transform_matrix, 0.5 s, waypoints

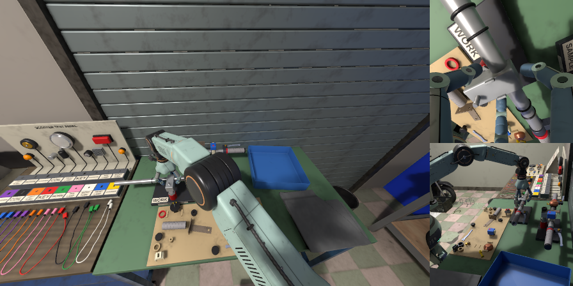R 511 420 127, -1 -1 -100, 56 -83 0, 62, tips 0 -39 147, 33 20 146, -34 19 147. Base. Camera 58 207 739, 77 -2 -64, -3 -100 0
matrix: 0.828 0.560 -0.007 0.511 0.560 -0.828 -0.007 0.420 -0.009 0.002 -1.000 0.127; gripper: 0.062; thumb: 0.000 -0.039 0.147; index: 0.033 0.020 0.146; middle: -0.034 0.019 0.147
base: 0.000 0.000 0.000

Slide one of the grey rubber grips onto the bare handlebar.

matrix: 0.828 0.560 -0.005 0.511 0.560 -0.828 -0.005 0.420 -0.007 0.001 -1.000 0.121; gripper: 0.053; thumb: 0.000 -0.034 0.147; index: 0.029 0.017 0.146; middle: -0.030 0.016 0.147
